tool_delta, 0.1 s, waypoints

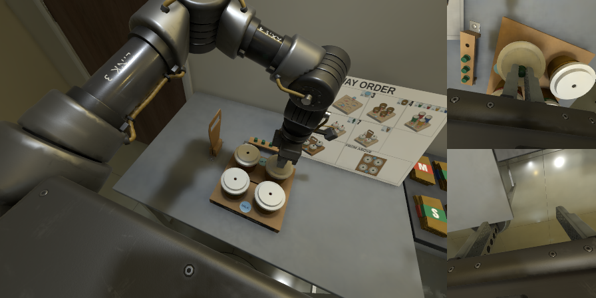R 578 318 -4, 0 100 0, 92 0 -39, 110. L 176 458 301, 0 100 0, -31 0 -95, 12. Base. Head 23 53. Camera 1378, 0 80 61, 100 0 0

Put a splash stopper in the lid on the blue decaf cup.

R500500500 L500500500500500500521 B500500500 E497500
